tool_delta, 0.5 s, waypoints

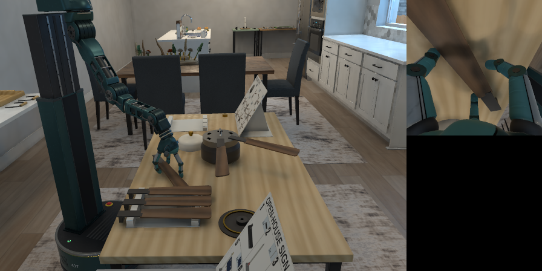R -189 699 1351, -13 99 2, -86 -12 49, 109, tips 0 -78 153, 29 17 152, -67 39 152. Base. Camera 723, -1 37 93, 100 3 0

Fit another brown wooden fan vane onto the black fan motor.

R500500501500500500477t500500500i478488499m499501500 B500500500
